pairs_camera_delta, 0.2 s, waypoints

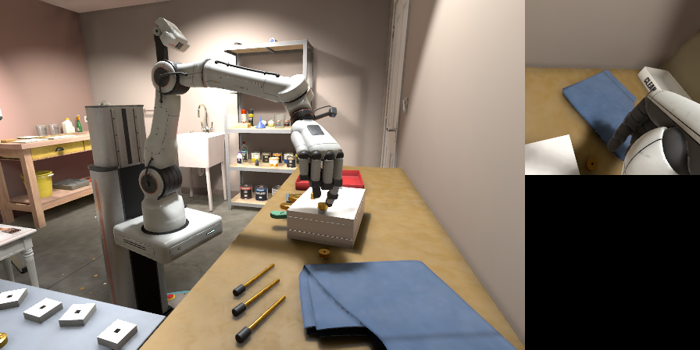R 156 51 753, 2 97 24, 30 22 -93, 24, tips 21 35 177, 21 98 179, 9 62 105, -14 57 94, -30 56 85. Base. Camera 385, -2 -97 -24

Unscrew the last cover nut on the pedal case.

position x=+2 y=-2 z=+12 rotation rx=+0.2 ry=+9.1 rz=+2.9 grip=-1 thumb thumb_x=+0 thumb_y=+0 thumb_z=+0 index index_x=+0 index_y=-1 index_z=+0 middle middle_x=+0 middle_y=+0 middle_z=+0 ring ring_x=+0 ring_y=+0 ring_z=+0 little little_x=+0 little_y=+0 little_z=+0 | base forward=+0 left=+0 turn_left=+0.0
